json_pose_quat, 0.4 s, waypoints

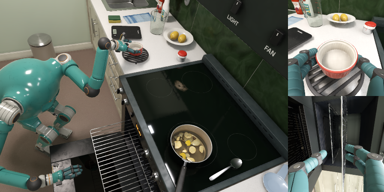R 558 -281 541, 67 71 -22, 15 16 97, 41, tips 0 -30 145, 12 29 147, -12 29 146. L 571 412 990, 43 79 -44, 88 -48 -1, 83, tips 0 52 146, 12 -49 147, -12 -47 147. Camera 975 -590 1764, -18 63 -75, 92 38 10
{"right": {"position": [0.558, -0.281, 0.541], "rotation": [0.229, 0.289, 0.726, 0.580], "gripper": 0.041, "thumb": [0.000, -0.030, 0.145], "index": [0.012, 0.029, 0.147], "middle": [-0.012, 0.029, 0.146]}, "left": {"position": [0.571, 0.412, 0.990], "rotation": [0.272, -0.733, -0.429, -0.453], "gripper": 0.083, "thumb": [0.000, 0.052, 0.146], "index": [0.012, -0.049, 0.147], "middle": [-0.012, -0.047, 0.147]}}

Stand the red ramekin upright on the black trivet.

{"right": {"position": [0.558, -0.282, 0.541], "gripper": 0.042, "thumb": [0.000, -0.029, 0.146], "middle": [-0.012, 0.029, 0.147]}, "left": {"position": [0.572, 0.414, 0.984], "rotation": [0.272, -0.732, -0.429, -0.453], "gripper": 0.068, "thumb": [0.000, 0.011, 0.138], "index": [0.012, -0.016, 0.142], "middle": [-0.012, -0.017, 0.142]}}
